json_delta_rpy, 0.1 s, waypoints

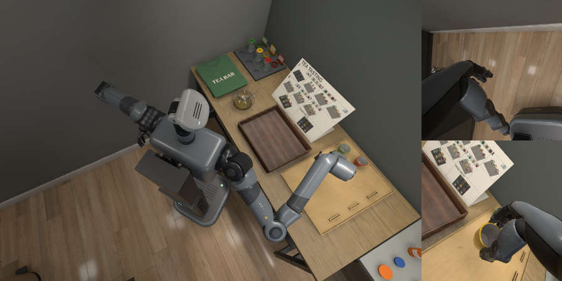R 330 -583 1059, -3 2 -100, 97 -23 -3, 50, tips 17 12 124, 27 80 125, 6 79 125, -13 42 57. L 97 472 683, -15 -50 -85, 44 -80 40, 96, tips 17 13 122, 29 -106 123, 6 -107 125, -18 -107 121. Base. Camera -182 -266 2000, 35 23 -91, 48 -87 -4

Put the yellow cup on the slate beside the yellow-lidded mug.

{"right": {"position": {"x": 1.6, "y": 1.5, "z": -0.3}, "rotation": {"roll": -0.1, "pitch": 0.1, "yaw": 0.0}, "grip": 0.38, "thumb": {"thumb_x": 1.0, "thumb_y": 15.9, "thumb_z": -2.0}, "index": {"index_x": -1.0, "index_y": -8.5, "index_z": -0.8}, "middle": {"middle_x": 0.0, "middle_y": -8.2, "middle_z": -1.8}, "ring": {"ring_x": 0.3, "ring_y": -1.3, "ring_z": 1.4}}, "left": {"position": {"x": 1.5, "y": 0.1, "z": -1.2}, "rotation": {"roll": 0.0, "pitch": 0.1, "yaw": 0.0}}, "base": {"forward": 3.8, "left": 0.0, "turn_left": 1.3}}
